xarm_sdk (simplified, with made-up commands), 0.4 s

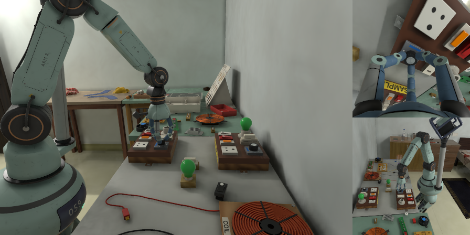R 323 234 88, 0 0 -100, 0 100 0, 25, tips 0 -21 146, 16 10 146, -20 11 146. Base. Camera 498 -531 416, -13 95 -29, 99 12 -5
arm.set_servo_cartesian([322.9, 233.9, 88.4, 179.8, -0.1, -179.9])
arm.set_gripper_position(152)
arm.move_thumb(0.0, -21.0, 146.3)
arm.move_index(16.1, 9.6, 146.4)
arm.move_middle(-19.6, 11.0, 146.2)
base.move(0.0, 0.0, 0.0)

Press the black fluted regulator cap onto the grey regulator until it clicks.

arm.set_servo_cartesian([322.9, 233.8, 86.4, 179.7, -0.1, -179.9])
arm.set_gripper_position(65)
arm.move_thumb(0.0, -19.0, 145.3)
arm.move_index(13.1, 7.6, 145.4)
arm.move_middle(-16.6, 10.0, 145.2)
base.move(-0.1, 0.0, 0.0)
